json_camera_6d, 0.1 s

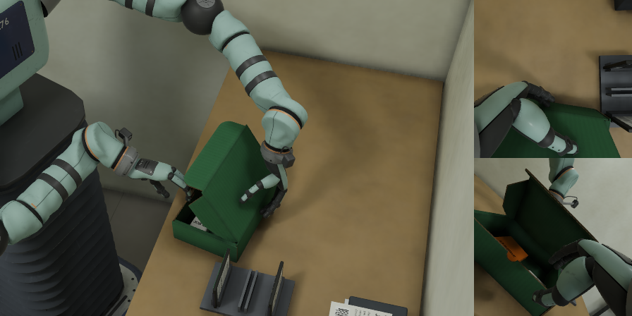R -127 75 1428, 43 67 61, 84 -4 -55, 49, tips 13 8 104, 18 70 106, 3 70 105. L 39 100 1414, -66 75 11, -56 -39 -73, 71, tips 12 2 105, 18 -81 105, 3 -81 106. Base. Camera 1211, 0 -66 -75
{"right": {"position": [-0.127, 0.075, 1.428], "rotation": [0.340, -0.743, 0.577, 0.837, -0.041, -0.546], "gripper": 0.049, "thumb": [0.013, 0.008, 0.104], "index": [0.018, 0.070, 0.106], "middle": [0.003, 0.070, 0.105]}, "left": {"position": [0.039, 0.100, 1.414], "rotation": [0.503, 0.542, -0.673, -0.560, -0.388, -0.732], "gripper": 0.071, "thumb": [0.012, 0.002, 0.105], "index": [0.018, -0.081, 0.105], "middle": [0.003, -0.081, 0.106]}, "base": [0.000, 0.000, 0.000]}

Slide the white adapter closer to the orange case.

{"right": {"position": [-0.102, 0.086, 1.420], "rotation": [0.353, -0.738, 0.575, 0.829, -0.039, -0.558], "gripper": 0.050, "thumb": [0.013, 0.009, 0.104], "index": [0.018, 0.070, 0.106], "middle": [0.003, 0.069, 0.105]}, "left": {"position": [0.039, 0.101, 1.415], "rotation": [0.504, 0.542, -0.672, -0.559, -0.389, -0.732], "gripper": 0.070, "thumb": [0.013, 0.001, 0.105], "index": [0.018, -0.081, 0.105], "middle": [0.003, -0.081, 0.106]}, "base": [0.000, 0.000, 0.000]}
